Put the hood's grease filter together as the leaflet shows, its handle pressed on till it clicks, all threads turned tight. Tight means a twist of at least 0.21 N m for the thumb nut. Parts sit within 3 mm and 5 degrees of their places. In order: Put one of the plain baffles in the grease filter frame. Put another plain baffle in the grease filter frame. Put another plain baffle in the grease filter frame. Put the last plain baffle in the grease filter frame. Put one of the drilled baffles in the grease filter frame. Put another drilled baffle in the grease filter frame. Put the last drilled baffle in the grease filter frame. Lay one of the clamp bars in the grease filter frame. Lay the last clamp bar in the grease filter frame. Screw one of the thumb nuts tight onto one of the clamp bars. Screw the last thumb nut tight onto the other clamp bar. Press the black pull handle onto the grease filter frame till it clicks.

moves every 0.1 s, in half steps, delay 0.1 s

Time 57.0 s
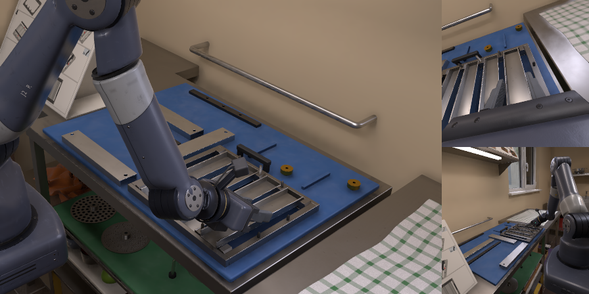C531 R527666463563551558567500426043e464556435

R498512499504500497500
R500500500499500502500
hold
hold
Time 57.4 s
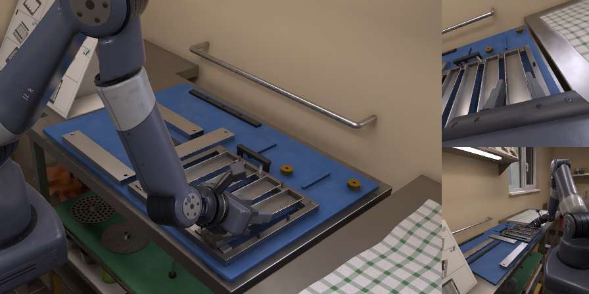C531 R527666463565548559567501426043e465557434

hold
hold
hold
R499488502500502500500
R499478502
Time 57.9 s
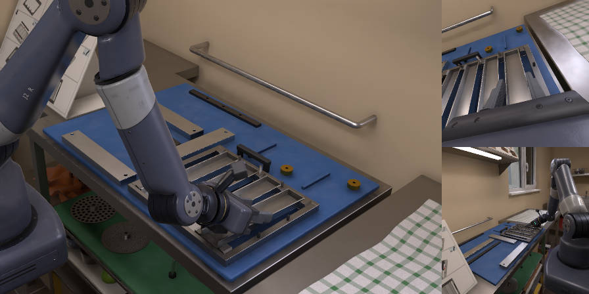C531 R528666463564549559567501426043e465557434

R499472502500500500500
R498476499
R498484499
R500494500
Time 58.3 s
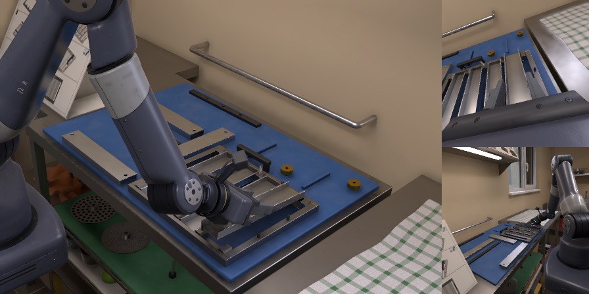C531 R528661463564549559567501426043e461554435

hold
hold
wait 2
R496498498502500496500
R497498496503500495500
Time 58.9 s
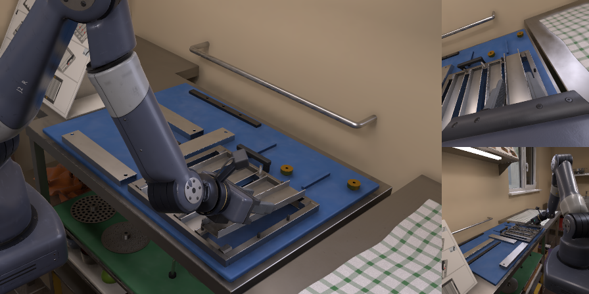C531 R528661463565548559567501426043e461554435

R495498496505500494500
R496498498505500494500
hold
hold
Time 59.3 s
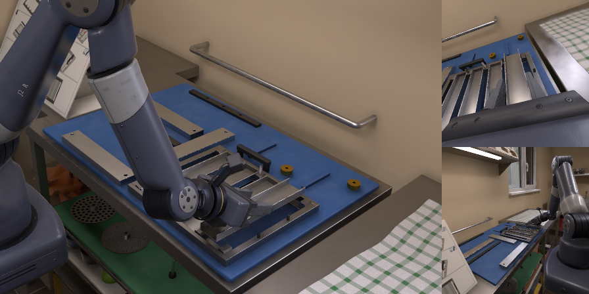C531 R527661463567544560567500426043e462555434

R498498499
hold
R498500499
R498504499
R497506501
R497506501
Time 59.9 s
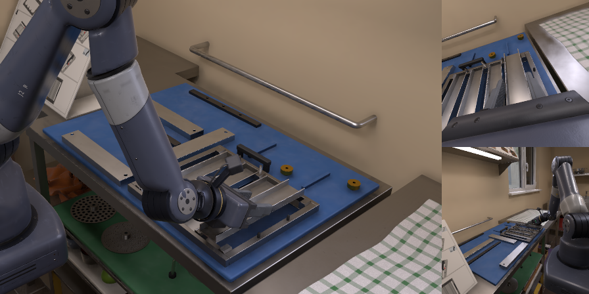C531 R527662463567544560567500426043e463555433

R500508500
R500508500
R500508500
R497508501
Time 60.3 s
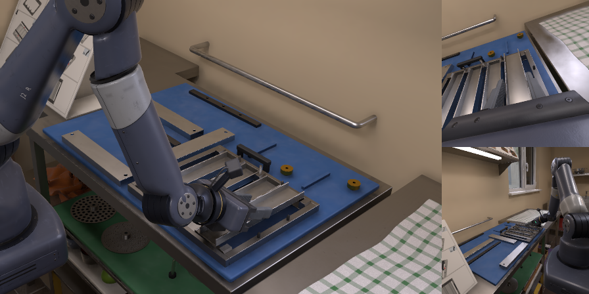C531 R527663463567544560567500426043e464556433

R497508501
R499508502
R501508503503502499500
R501508503504502497500
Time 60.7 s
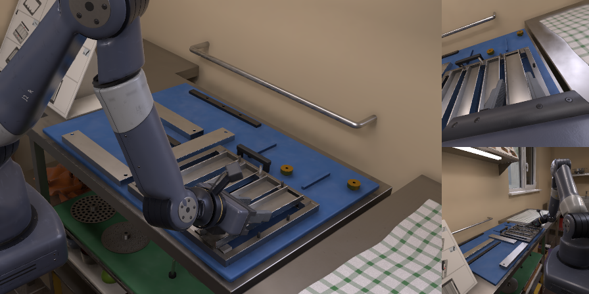C531 R527665463566544560567500426043e466558433

R501510503504502495500
R500510500504502495500
R500498500500500500500
hold
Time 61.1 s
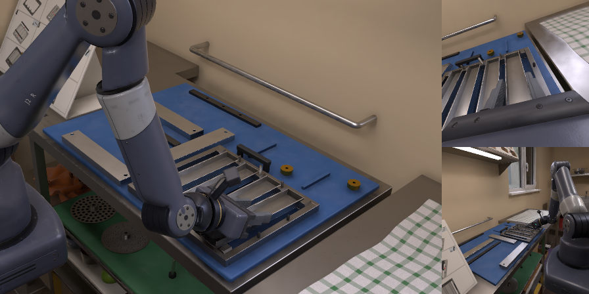C531 R527666463568541561567500426043e468560432

R499500502
hold
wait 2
R500490500500502500500
R500480500
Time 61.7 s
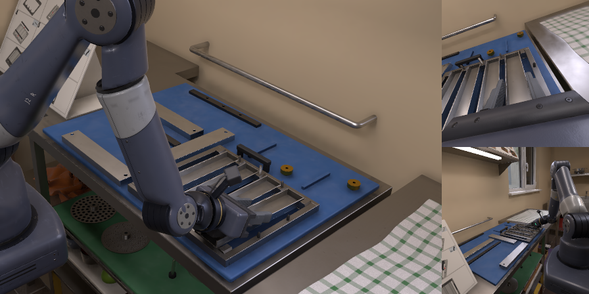C531 R527666463567542561567500426043e468560432

R499472502
R499476502
R500484500
hold
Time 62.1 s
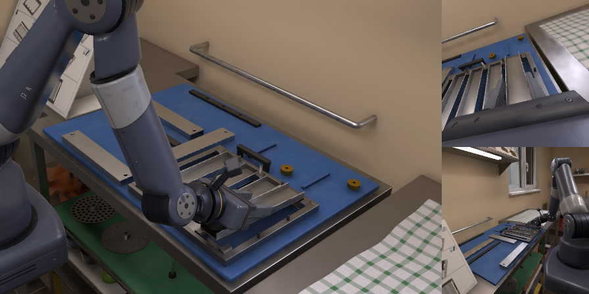C531 R527662463568542560567500425043e464556433

hold
hold
R500502500
R500506500
R500508500
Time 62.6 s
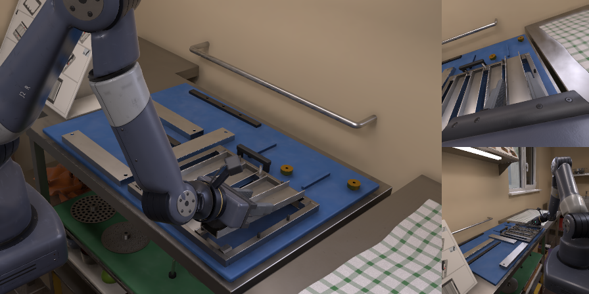C531 R527661463568542560567500425043e464556433

R500510500502498501500
R500510500
R500510500
R500508500
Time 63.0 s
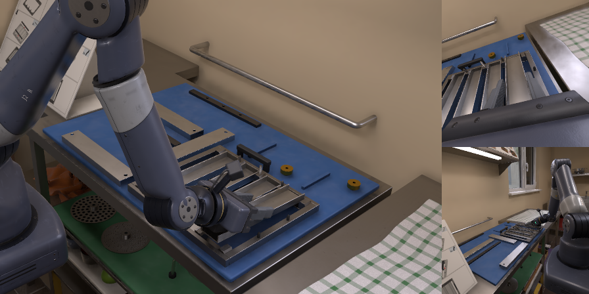C531 R528664463567542561567501426043e466558433

hold
hold
hold
R498500499
R499504502
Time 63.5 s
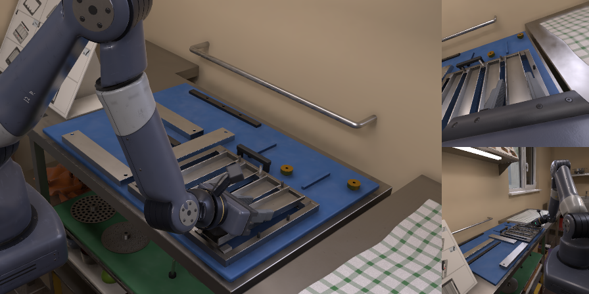C531 R528665463567542561567501426043e467559432

R499508502
R500508500
R498506499
R498506499
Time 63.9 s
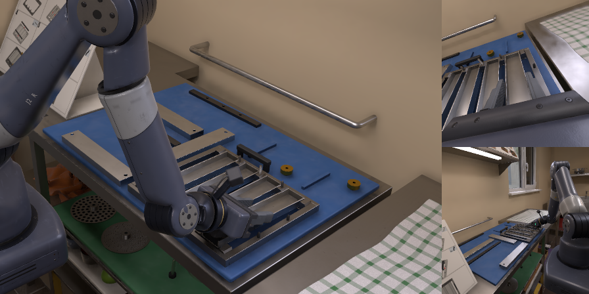C531 R528666463567541562567501426043e468560432

R498508499
R498508499
R500506500
R500504500
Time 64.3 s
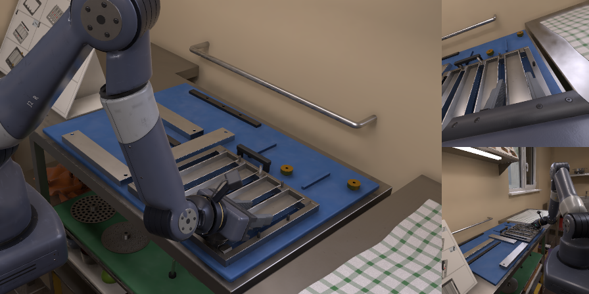C531 R528668463567541562567501426043e469562432

R500502500497500501510
R499502502497500501509
R499500502
hold
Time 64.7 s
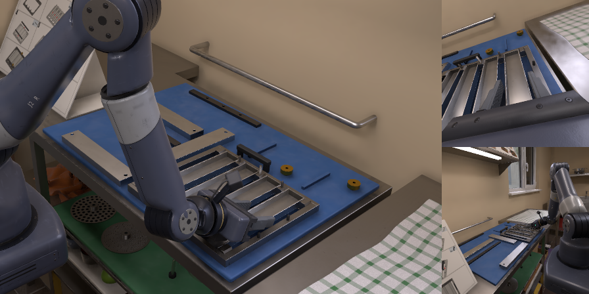C531 R528668464567541562567501426052e470562432

hold
hold
R498474499
R496450505500498500500
R483440532499488502500
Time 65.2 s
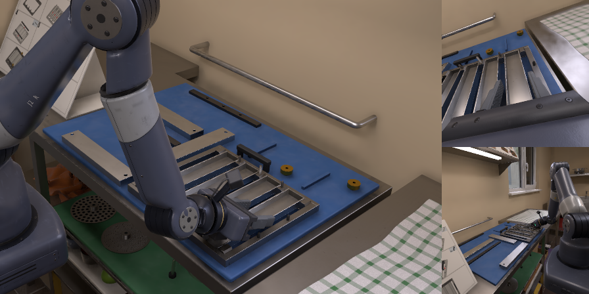C531 R528666463567542561567501426052e468560432

R470444563498474504510
R454460591496462503500
R444476608495454502500
R440490617495450502500
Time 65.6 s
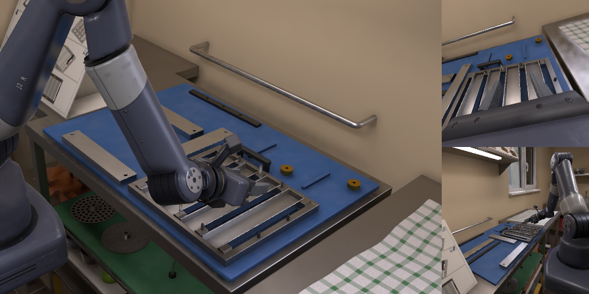C531 R522655475555544571579501439062e459551439

R440496617495448502500
R439500615494448504500
R439500615495448502500
R436502616495448502500
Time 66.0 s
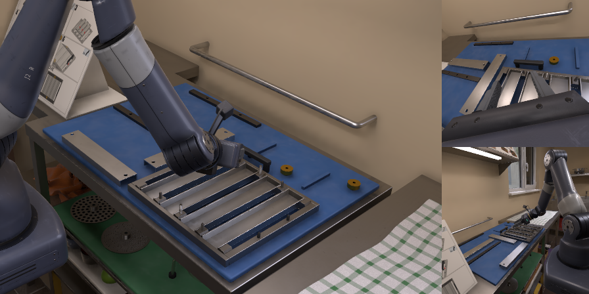C531 R509654500525548584596500472062e457550450

R437502614495448502500
R438500612496448500500
R439500610494448499500
R437502609494448499500
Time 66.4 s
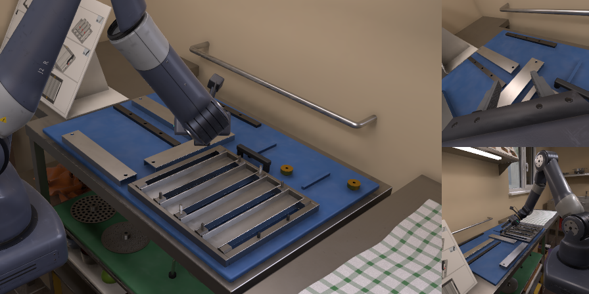C531 R496654525491552585600500510062e458552463

R440502607496450498500
R443504601496452498500
R446508594496454498500
R453514580497462496500
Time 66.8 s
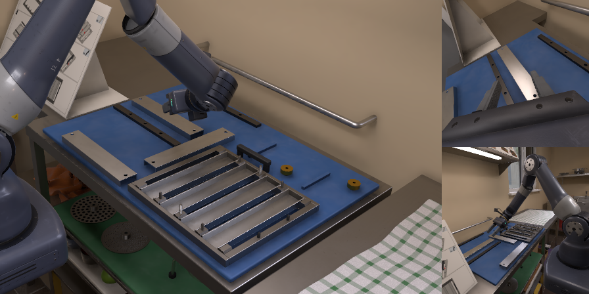C531 R483655548462556573589500546062e459557478

R463518564497468496500
R475524543498478499500
R485528526500488500500
R493516510501494498500
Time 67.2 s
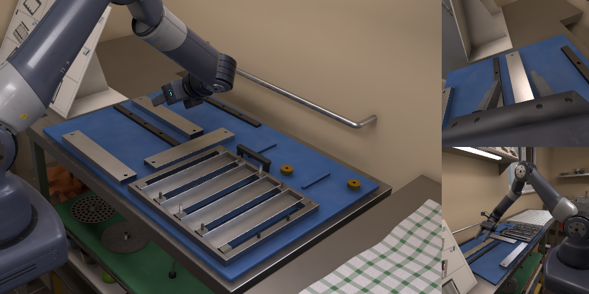C531 R475659563446559560575501566062e460565490

hold
hold
R499500497
hold
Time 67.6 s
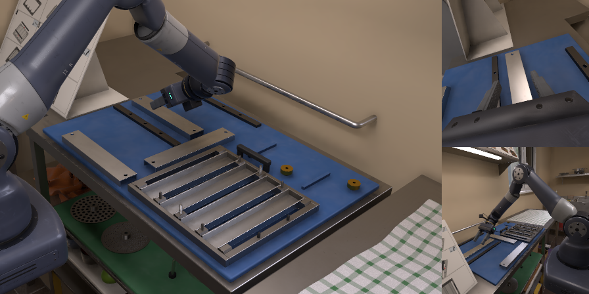C531 R474662564445559559573500568062e460566492

hold
R498512499501500503500
R500526500
R500532500
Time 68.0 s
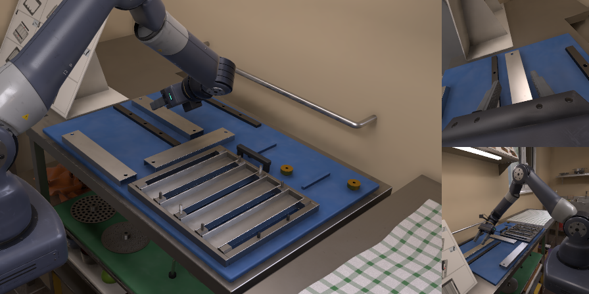C531 R474663564445559559573500568062e461567492

R498530499
R499524497
R501516498
R501506498
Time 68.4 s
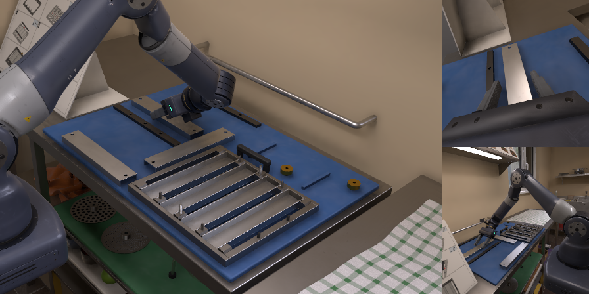C531 R474670564444558559573501568062e464572494

hold
R499498497501500498470
hold
R498498499
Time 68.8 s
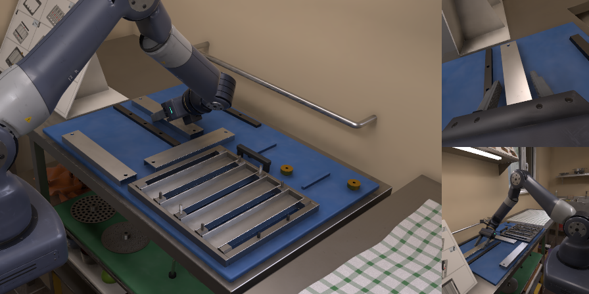C531 R474671564445559559573500568052e464572494

hold
hold
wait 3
R499474497
R502450492500504500500
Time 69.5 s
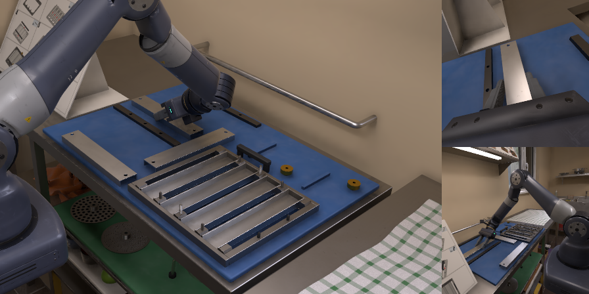C531 R474671565445559559573500568043e464572495

R510438474500514500500
R520436454500526500500
R533446427500540500500
R542464407499550502500
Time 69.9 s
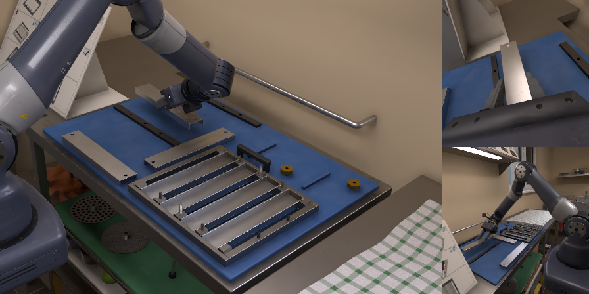C531 R476659560452559565580500560043e459562487

R547482396501556503500
R548492394500558500500
R549496393498558499500
R550498391500560500500
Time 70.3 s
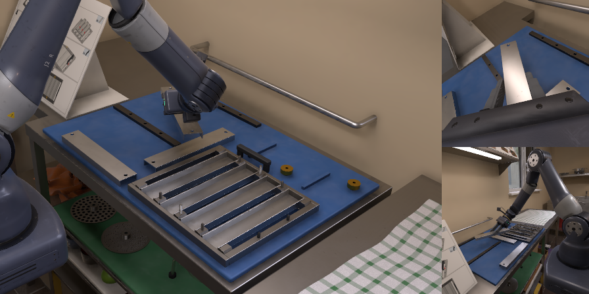C531 R486654539481558579597501523043e454551471

R551500389500560500500
R549500388500558500500
R550500386498558499500
R549502388497558501500
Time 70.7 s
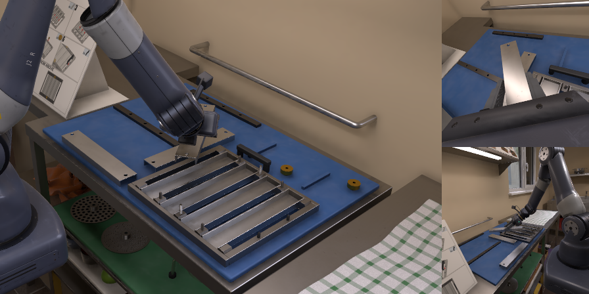C531 R497654515516558580598501479043e449545458

R546506394499556502500
R543510401500552500500
R538516412500546500500
R530520428498538499500
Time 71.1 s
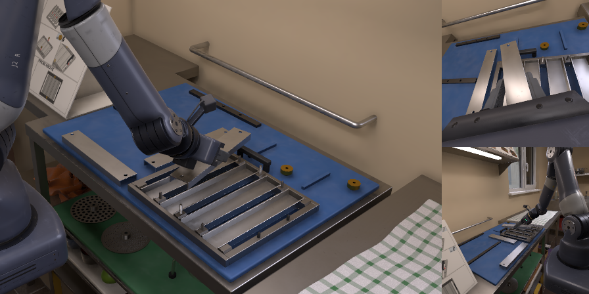C531 R507655492546559566581501442043e446543450

R521528450498526499500
R514530471500514500500
R507520486500506500500
R502506496
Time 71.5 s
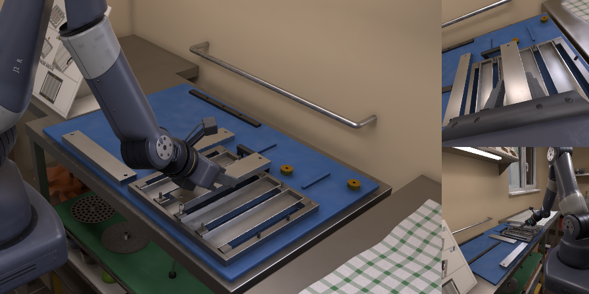C531 R511661480559559555568501427043e451546448

hold
hold
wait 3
R502500501
hold
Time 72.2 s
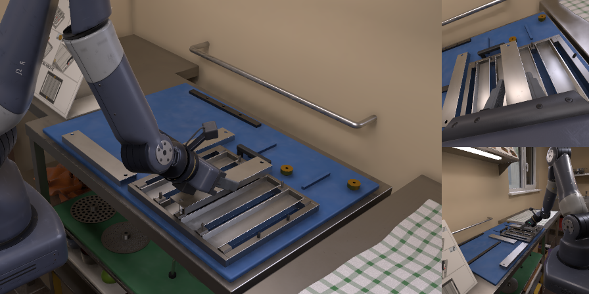C531 R512662480559559555567501426043e452546448

hold
R498498499
hold
R498500499
R496502500501500498500
R496504500
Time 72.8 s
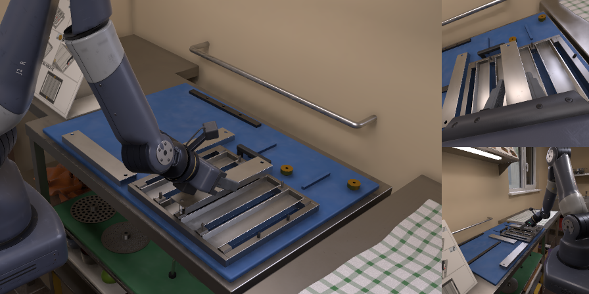C531 R512662480559559555567501426043e452546448

R496508498
R498510499
R500510500
R500510500
